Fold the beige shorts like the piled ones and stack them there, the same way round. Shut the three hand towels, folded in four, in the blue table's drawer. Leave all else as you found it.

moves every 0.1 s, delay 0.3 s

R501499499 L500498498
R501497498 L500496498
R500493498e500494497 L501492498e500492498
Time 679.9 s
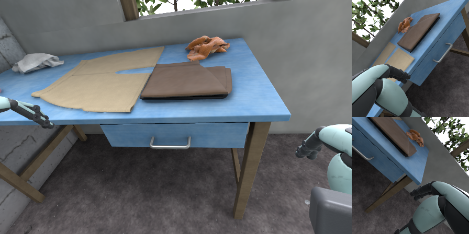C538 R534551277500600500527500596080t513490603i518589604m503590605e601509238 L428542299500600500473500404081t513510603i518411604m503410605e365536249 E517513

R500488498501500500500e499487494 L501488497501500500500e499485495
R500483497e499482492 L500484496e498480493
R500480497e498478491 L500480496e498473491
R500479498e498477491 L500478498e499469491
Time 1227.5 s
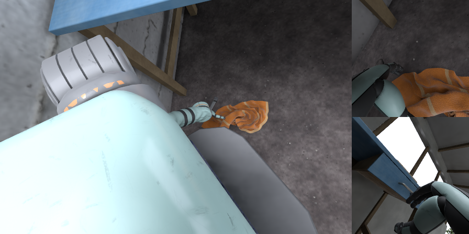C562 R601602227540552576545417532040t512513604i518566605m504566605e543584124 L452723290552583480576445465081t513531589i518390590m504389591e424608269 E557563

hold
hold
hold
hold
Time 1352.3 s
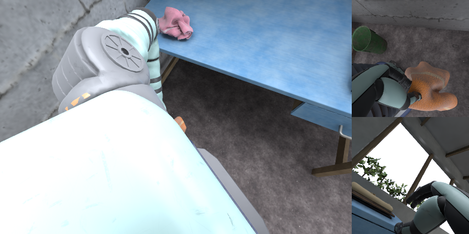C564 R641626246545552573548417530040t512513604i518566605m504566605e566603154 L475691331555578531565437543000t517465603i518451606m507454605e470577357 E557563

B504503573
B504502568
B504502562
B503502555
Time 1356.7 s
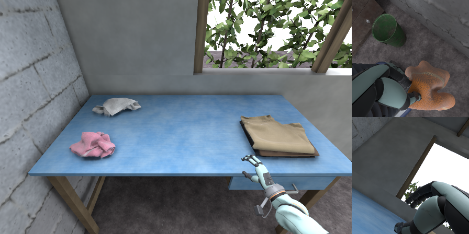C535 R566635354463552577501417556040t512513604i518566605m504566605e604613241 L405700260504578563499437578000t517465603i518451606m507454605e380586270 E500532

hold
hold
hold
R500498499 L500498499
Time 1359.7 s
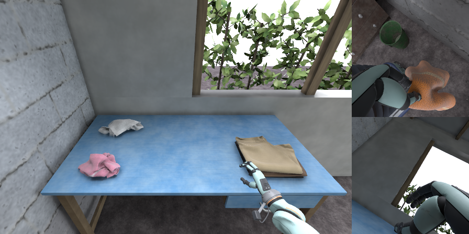C532 R566637363463552577501417556040t512513604i518566605m504566605e600616248 L405702269504578563499437578000t517465603i518451606m507454605e386587281 E500532

L526495526506511492500e502497504
L527493526506512492500e501497504
L526492525507512492500e501497504
L525491524507513492500e502497504
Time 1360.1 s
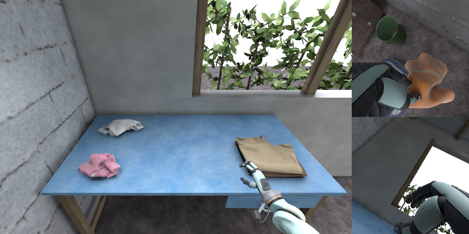C532 R566637363463552577501417556040t512513604i518566605m504566605e600616248 L413701277518573566502433574000t517465604i518451606m507454605e387586283 E500532

L525490524507513493500e502496504
L525490523507512493500
L525489522508513494500
L524487521508513494500
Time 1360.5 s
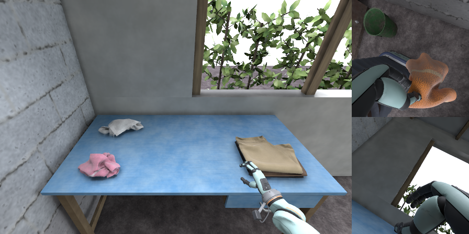C532 R566637363463552577501417556040t512513604i518566605m504566605e600616248 L426698288539563567508425566000t517465604i518451606m507454605e389585286 E500532

L523486520508513494500
L523486520508513495500
L523486519508513495500
L522485519508513495500
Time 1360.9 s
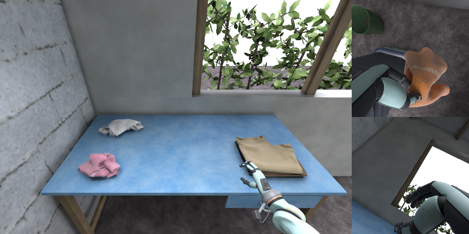C532 R566637363463552577501417556040t512513604i518566605m504566605e600616248 L437692298557551564513417555000t517465604i518451606m507454605e389583287 E500532

L521484518509512496500
L520484517509512496500
L520484516509513497500t502463475
R500498499 L520484515509513497500
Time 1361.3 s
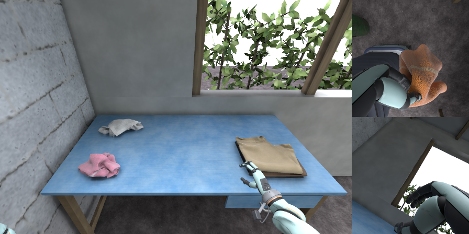C532 R566637362463552577501417556040t512513604i518566605m504566605e600616248 L448686306572540557516410541000t517466604i518451606m507454605e390582289 E500532

L519483514509513497500
L518483514509513498500i498530483
L518482514509512498500
L517482513510512498500
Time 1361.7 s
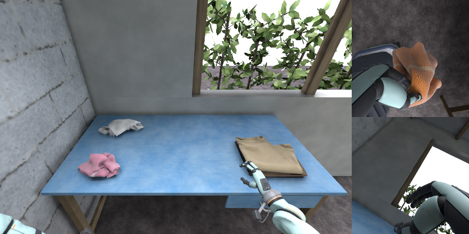C532 R566637362463552577501417556040t512513604i518566605m504566605e600616248 L456680312583530547519406528000t517466604i517451606m507454605e391581290 E500532

L516483512510512499500
L516483512510512499500
L516482511510512499500
L514482511510512500500
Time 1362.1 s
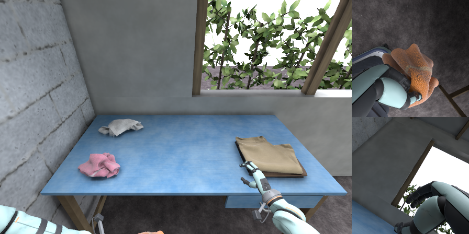C532 R566637362463552577501417556040t512513604i518566605m504566605e600616248 L465672319592522533520402508000t518466604i518451606m507454605e392579292 E500532

L514482511510512501500
L513483510510512501500
L513483510511511500500
L512483510511511501500
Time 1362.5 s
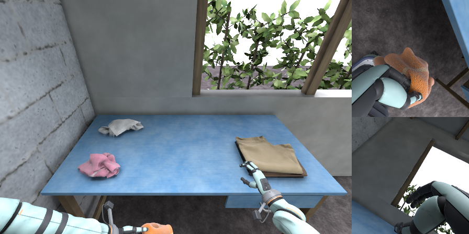C532 R566637362463552577501417556040t512513604i518566605m504566605e600616248 L472665324597518518520403489000t518466604i518451606m507455605e393577294 E500532

L511483510511511502500
L511483510511511502500
L511483510511510502500
L510483510511510502500
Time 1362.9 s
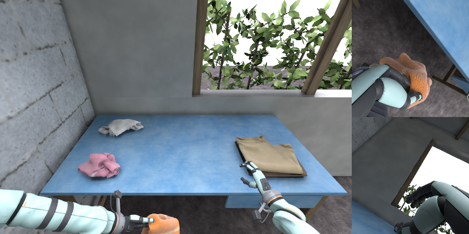C532 R566637362463552577501417556040t512513604i518566605m504566605e600616248 L478658328598518503518406470000t519466604i518451606m507455605e395575295 E500532

L509483510511510502500
L508483509512510503500
L508483510512510503500t501463475e503495504
L508483510511509503500e502497502
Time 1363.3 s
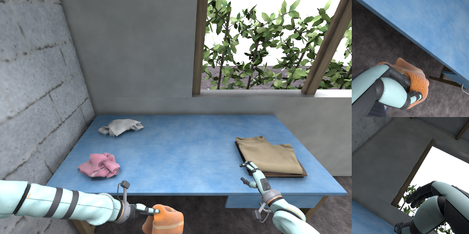C532 R566637362463552577501417556040t512513604i518566605m504566605e600616247 L482651333597522491515414452000t519466604i518451606m507455605e396573297 E500532

L507484510511509504500e504492505
L507483511512509504500e506490506
L506483511512508504500e504493504
L505482511512507505500e502497502
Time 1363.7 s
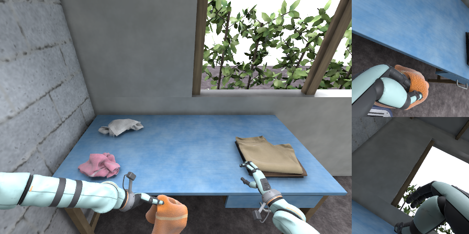C532 R566637362463552577501417556040t512513604i518566605m504566605e600616247 L485645337594530481511424436000t520465604i518451606m507455605e398569299 E500532

L504483511512507505500
L504483511512507505500
L504483512513507505500
L504482512513507505500i498531482
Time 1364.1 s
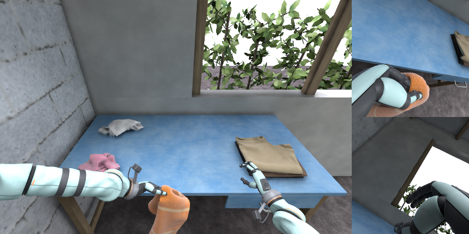C532 R566637362463552577501417556040t512513604i518566605m504566605e600616247 L488638343589540477507438422000t520465603i518451606m507455605e399566301 E500532

L503481512512506505500
L503482513512506506500
L502481513512506506500
L502481513513505506500
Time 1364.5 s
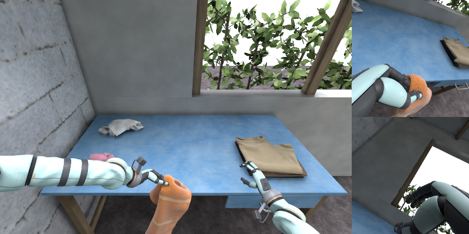C532 R566637362463552577501417556040t512513604i518566605m504566605e600616247 L489631349582551477503455411000t520465603i517451606m507456604e400562302 E500532

L502480513513504506500
L501480513512504506500
L500479514513504506500
L500479514513504507500
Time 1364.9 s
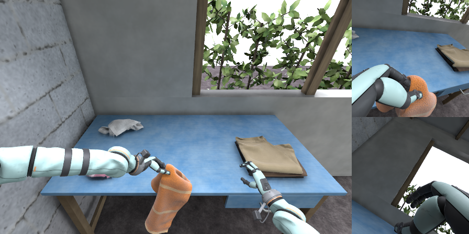C532 R566637362463552577501417556040t512513604i518566605m504566605e600616247 L490624355575563481499473404000t521464603i517451606m507456604e401559303 E500532

L500478514513503507500
L499478514513502506500
L498476514512502506500
L498476514512502507500
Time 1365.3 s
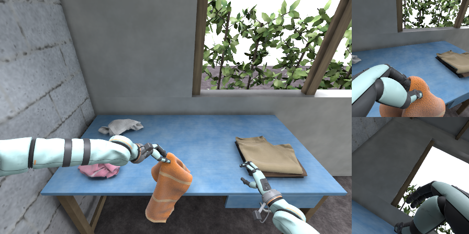C532 R566637362463552577501417556040t512513604i518566605m504566605e600616247 L490615362567573491495492400000t521464603i517451606m507456604e402556304 E500532

L498475514513502507500
L498474514513501507500
L497474514513500507500e504488502
L497474514513500507500e504489502
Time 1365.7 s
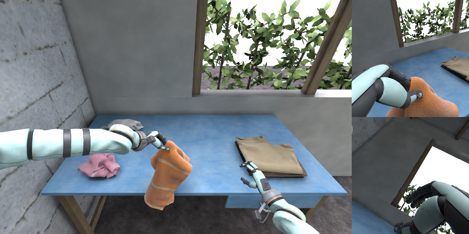C532 R566637362463552577501417556040t512513604i518566605m504566605e600616247 L489605370560580503491511401000t521464603i517451606m507456604e403552304 E500532

L496472513512500507500
L496472513512499506500
L495471512513499506500
L495470512513499507500
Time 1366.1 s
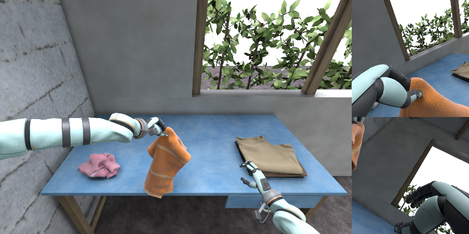C532 R566637362463552577501417556040t512513604i518566605m504566605e600616247 L488594377551584519489528405000t522463603i517451606m507456604e404547305 E500532

L494469511512498507500
L493469511512497507500
L493468510512497506500
L493468509512497506500e503488500
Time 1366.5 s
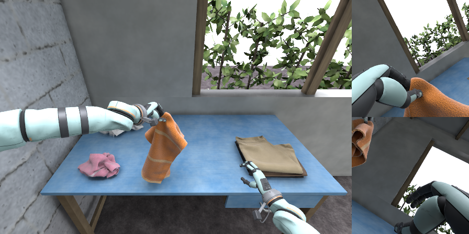C532 R566637362463552577501417556040t512513604i518566605m504566605e600616247 L486582383542584536487545412000t522463603i517451606m507456604e404544304 E500532

L492468509512496507500
L491466508512496506500
L491466507512496506500
L490465506512495506500
